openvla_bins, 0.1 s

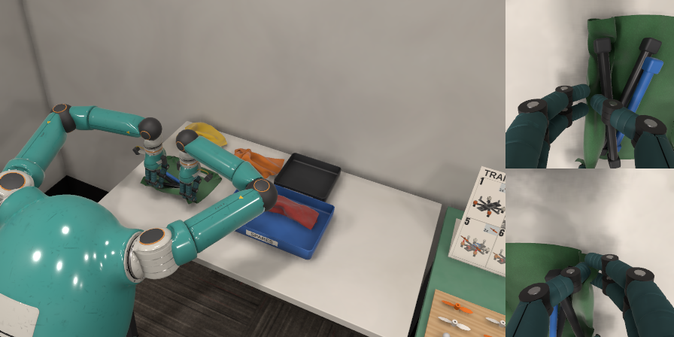R -204 90 1630, -3 74 67, -44 59 -67, 0, tips 0 -7 146, 12 3 147, -12 4 148. L -322 45 1673, -1 72 69, 47 -61 64, 0, tips 0 9 144, 12 -8 147, -12 -8 146. Base. Camera 1163, 5 -77 -64

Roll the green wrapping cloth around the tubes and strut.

128 128 128 128 128 128 0 128 128 128 128 128 128 128 128 128 128 126 130 124 124 126 53 128 128 128 128 128 128 128 128 128 128 128 128
